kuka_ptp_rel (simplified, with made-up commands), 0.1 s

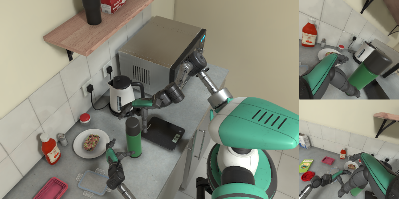R joints 129 42 -83 116 79 -89 107, 444 -47 419, 29 37 -88, 90 -41 13, 96, tips 15 -13 123, 24 106 124, 6 106 125, -10 40 66, -21 39 60. L joints 46 18 -40 85 87 -52 26, 517 -101 161, -38 -82 -42, -90 43 -3, 96, tips 15 13 123, 21 -106 124, 4 -106 125, -12 -107 122, -28 -105 102. Torso joints 321. Camera 278 640 1280, 10 -69 -72, -99 -14 -1

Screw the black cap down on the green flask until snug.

R: PTP_REL {A1 0.00, A2 0.05, A3 0.01, A4 0.04, A5 0.01, A6 0.00, A7 -0.01}
L: PTP_REL {A1 0.19, A2 0.34, A3 0.55, A4 -0.35, A5 0.62, A6 -0.65, A7 -0.54}
